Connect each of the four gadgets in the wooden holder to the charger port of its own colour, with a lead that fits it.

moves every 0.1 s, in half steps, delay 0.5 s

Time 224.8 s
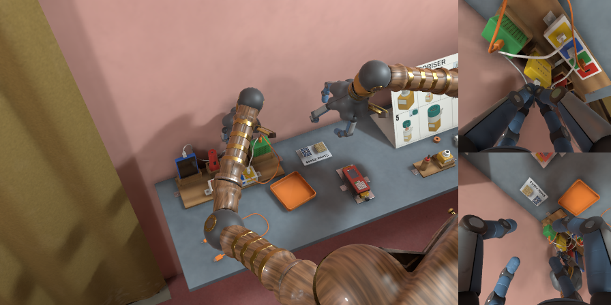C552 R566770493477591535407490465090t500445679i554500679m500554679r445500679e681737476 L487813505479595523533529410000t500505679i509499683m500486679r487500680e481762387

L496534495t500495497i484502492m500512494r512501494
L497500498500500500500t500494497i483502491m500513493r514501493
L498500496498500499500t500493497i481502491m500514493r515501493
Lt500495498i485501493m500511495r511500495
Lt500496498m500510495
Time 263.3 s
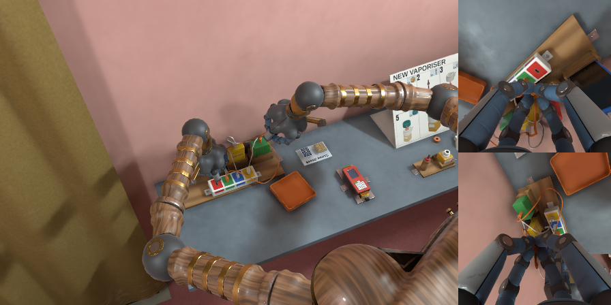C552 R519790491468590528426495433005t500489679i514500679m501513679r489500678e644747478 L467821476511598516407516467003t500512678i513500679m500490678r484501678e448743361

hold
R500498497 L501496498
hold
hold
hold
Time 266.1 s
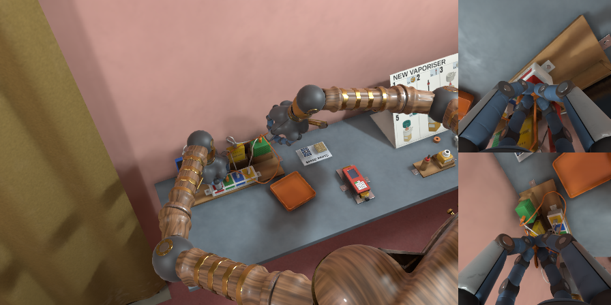C552 R521792492468590530425496434005t500489679i514500679m501513679r489500678e645748477 L467836477509598516407514466002t500511678i513500679m500489678r484500678e452750362

L501526496
hold
L498500499500500500500
L500500497
hold
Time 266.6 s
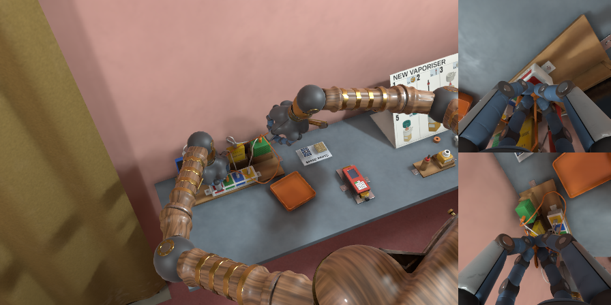C552 R521792492468590530425496434005t500489679i514500679m501513679r489500678e645748477 L467837477509598516407514466002t500511677i513500679m500489678r484500678e453750363

hold
hold
hold
Lt500487492i478500486m500521487r521500487
L501502498t500497498i494500497m500505497r505500497
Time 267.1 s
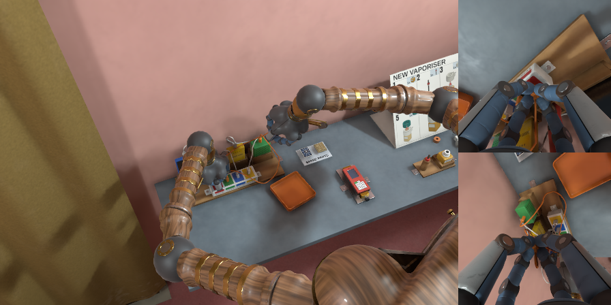C552 R521793493468590530425496434005t500489679i514500679m501513679r489500678e645748477 L467837477509598516407514466002t500511677i513500679m500489678r484500678e452750362

Lt500501500i501500500m500499500r499500500
Lt500501500i501500500m500499500r499500500
R494498498497506500500 Lt500501500i501500500m500499500r499500500
R487496498494514501500 L501498498t500502499i502500499m500498499r498500499
R478494497492520501500 L501482496t500505500i505500499m500493499r496500499
R469492496489526502500 L502462494t500503500i503500499m500494500r498500500
R463492497486534502500 L504446491t500508501i507500500m500490501r493500501
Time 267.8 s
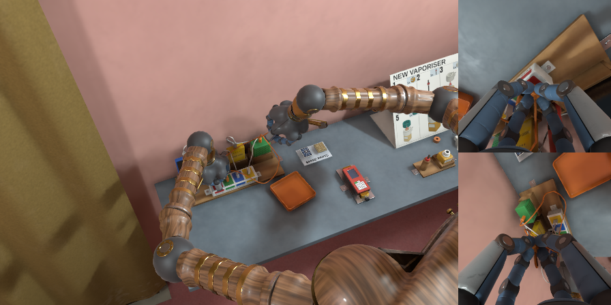C552 R521792492468590530425496434005t500489679i514500679m501513679r489500678e645748477 L467837477509598516407514466006t500513678i515500679m500488679r483500679e452750362

R456490496486538502500 L504436491t500507501r495500501e488470504
R456490496486540502500 L501422488r497500501e483462503
R456490496486540502500 L498410482498500499500e481460496
R455490498488542504500 L492402470e475458483
R455488498489542502500 L484396457r500500499e471454472
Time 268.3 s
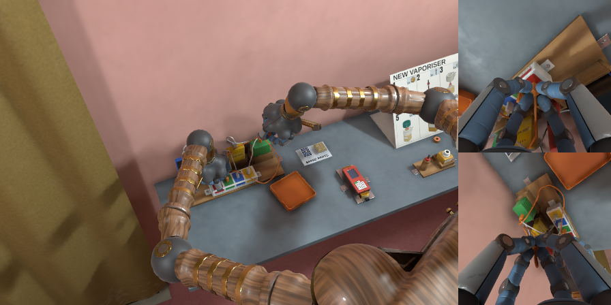C552 R516791493472592529416491447005t500489679i514500679m501513679r489500678e637749477 L467833477509598516407514466016t500517678i519500678m500482678r479500678e451749361

R456490496490542500500 L477398445499500502500e469454461
R455490498490542500500 L471402436500500503500t500503500i503500500m500498500r498500500
R455490498492542501500 L463414428500500507500t500509500i509500500m500492500r492500500
R455488498492542501500 L454428419502500511500t500514500i514500500m500487500r487500500
R457490499492542501500 L445444415503498517500t500516500i517500500m500483500r483500500e474468418
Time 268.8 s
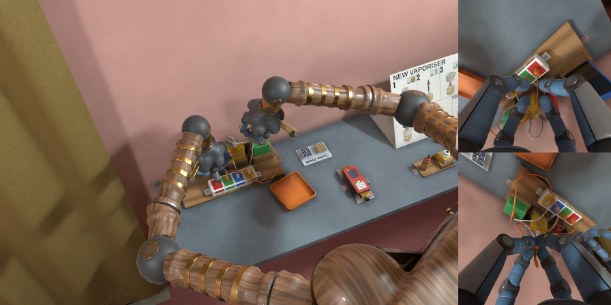C552 R503789492480595525403484484005t500489679i514500679m501513679r489500678e619748474 L466811472509598516407514465029t500524679i524500679m500475679r475500679e445739357

R455494498493542500500 L438456411503498519500t500517500i518500500m500482500r482500500e477468414
R450504502496538499500 L435462408504498522500t500516500i518500500m500482500r482500500e482470410
R445514506497534500500 L435466408504498522500e489476407
R448526508497526500500 L434466410504498522500e495480406
R454534510499516502500 L435468411504498522500e500482405
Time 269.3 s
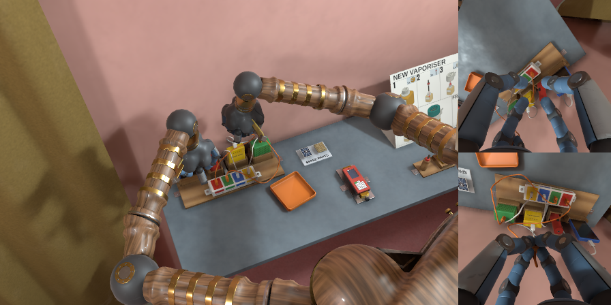C552 R490787492490597521405484527005t500489679i514500679m501513679r489500678e599743469 L456787454502598518407509465045t500533679i532500678m500468679r468500678e435728339

R460538511500508503500 L442470418505498521500e505482416
R466536513502504501500 L450472431505498518500
R476530510 L465480449502498514500
R485520507 L478486465500498510500
R495510504 L491492484
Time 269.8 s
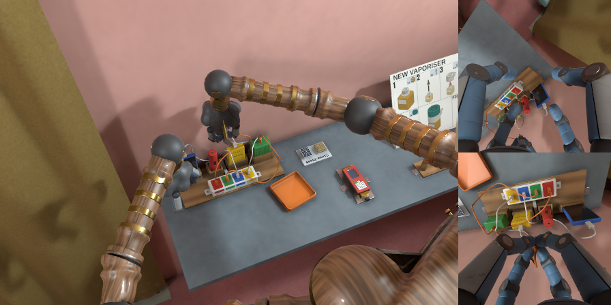C552 R475790493498599517420488558005t500489679i514500679m501513679r489500678e579735459 L436776429482595523407491463089t500554679i554500678m500446679r446500679e431721311

R503502502
hold
hold
L502498497
hold
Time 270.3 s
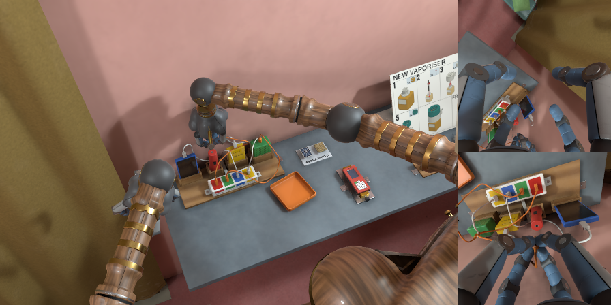C552 R466799495499599516422489562005t500489679i514500679m501513679r489500678e566731449 L423770412467591527410479461090t500555679i555500678m500445679r445500679e433717291

R505496496
R508496496 L504498498
hold
hold
hold
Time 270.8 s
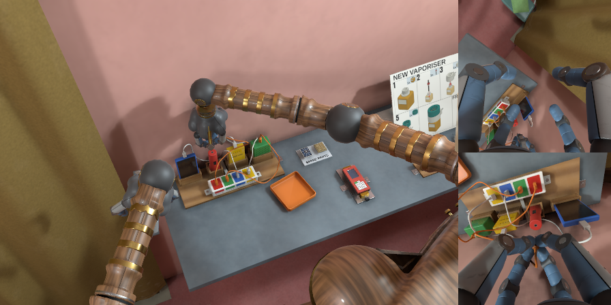C552 R466800496498599517422488562005t500489679i514500679m501513679r489500678e566731449 L422770412467591526410478461090t500555679i555500678m500445679r445500679e433717291

hold
R503518500503514502500
R502540501508526503500
R503546500506524502500
R506540499503516502500
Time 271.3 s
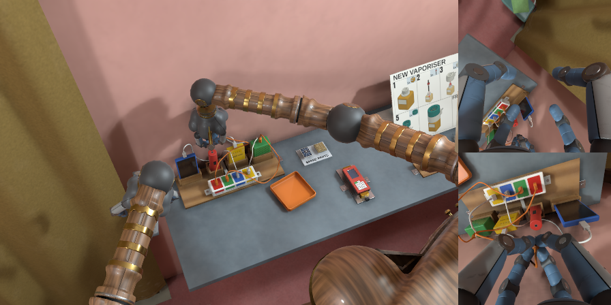C552 R466800496498599517422488562005t500489679i514500679m501513679r489500678e567732450 L422770412467591526410478461090t500555679i555500678m500445679r445500679e433717290

R506526499503508502500
R506512499
R504502498
R505500496
hold
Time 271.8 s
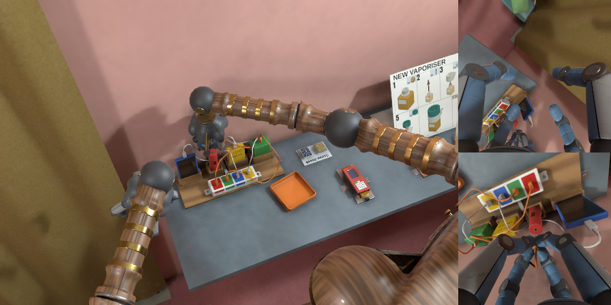C552 R465808496500598520433485573005t500489679i514500679m501513679r489500678e565735446 L422770412467591526410478461090t500555679i555500678m500445679r445500679e433717290

hold
hold
R506500499
R507504500
R507506497
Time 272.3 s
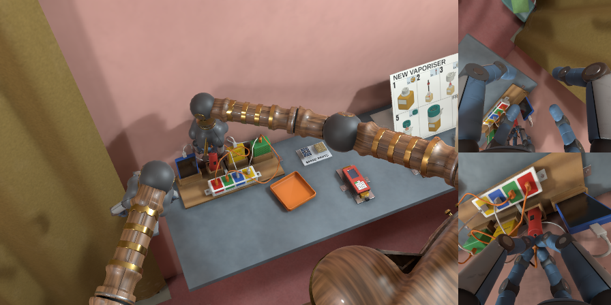C552 R465811497500598521435484574005t500489679i514500679m501513679r489500678e564735445 L422770412467591526410478461090t500555679i555500678m500445679r445500679e433717290

R507508497
R507508497
R507510497
R507512497
R507516497
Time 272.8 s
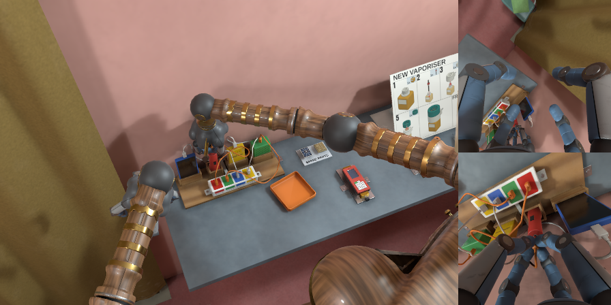C552 R465812497500598521434484574005t500489679i514500679m501513679r489500678e564736445 L422770412467591526410478461090t500555679i555500678m500445679r445500679e433717290

R507518497
R507520497
R507522497
R508526499
R508528499
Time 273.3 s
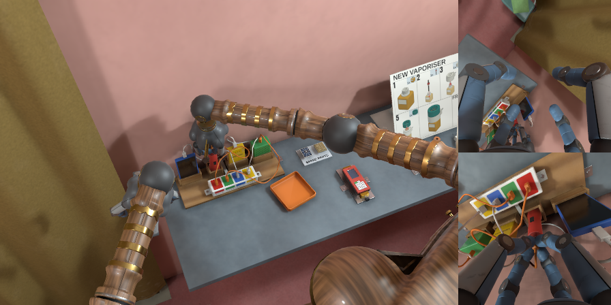C552 R465813497500598522434483574004t500489678i513500679m501513679r489500678e564736444 L422770412467591526410478461090t500555679i555500678m500445679r445500679e433717290

R507524497
hold
hold
R508524499
hold
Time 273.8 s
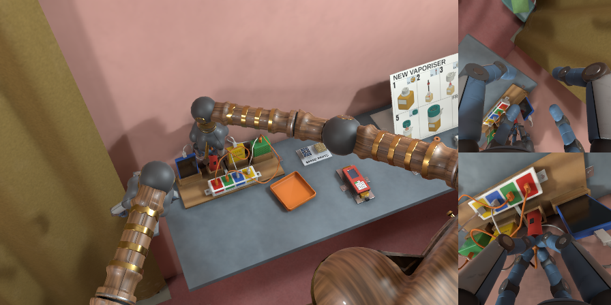C552 R465815497499598522435483574004t500489678i513501679m500513679r489501677e563736443 L422770412467591526410478461090t500555679i555500678m500445679r445500679e433717291

R508522499t500521486i469499478m500468478r528499480
R507512497500500500500t500515490i477499484m500476484r521499486
R505500496502500501500t500503497i492499494m500492494r506499496
R507498497503500502500t500494501i503499500m500503500r495500501
R507498497504500501500t500494500i504500500m500505500r493500501
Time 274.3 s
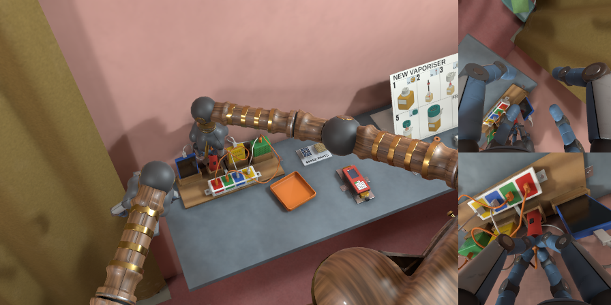C552 R465815497499598522435483574004t500490678i513501679m500513679r489501677e562736443 L422770412467591526410478461090t500555679i555500678m500445679r445500679e433717291

R505498496504500501500t500494501i504500501r493500502e498492496
R505496496m500504501r496500501
R508492499t500499500i501500500m500503501r499500500
R509486494496500499500t500501500m499503501
R507472493497500500500m499501501
R504454491502500501500t500497500i503500500m500503500r497500500
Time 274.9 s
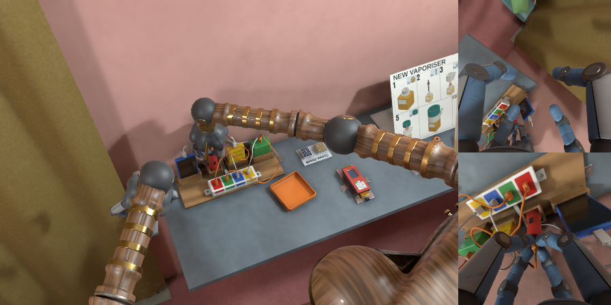C552 R465815497499597524434481573011t500484678i516500678m500515678r485500678e565738445 L422770412467591526410478461090t500555679i555500678m500445679r445500679e433717290

R506440487t500493500i507500500m500505499r493500500
R509432484
R518426478500500500500m500503500
R532424471
R551436465499500502500e543506537
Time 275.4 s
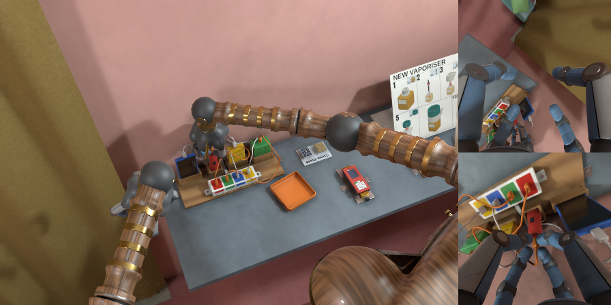C552 R465812496498597524435481573018t500482679i518500679m500520679r482500678e567737447 L422770412467591526410478461090t500555679i555500678m500445679r445500679e433717290

R566450461500500503500
R570458459499498509500t500494500i506500500m500506500r494500500
R566460458497498518500t500489500i511500500m500512500r489500500
R561460457497498522500t500487500i514500500m500514500r486500500
R560460456499496526500t500491500e578548520
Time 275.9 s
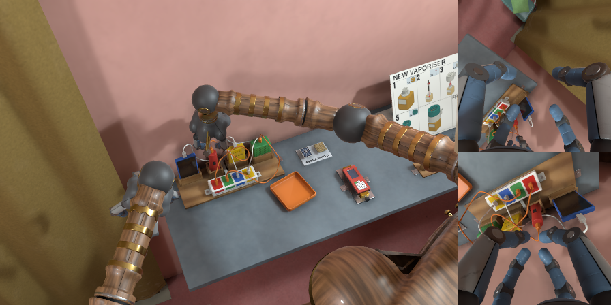C552 R469793491498597525435479573030t500475679i525500679m500524679r475500678e574736454 L422770412467591526410479461090t500555679i555500678m500445679r445500679e433717290

R560460456498496530500
R551464465498496528500
R537474475498498520500
R520488485498498510500
R507496493
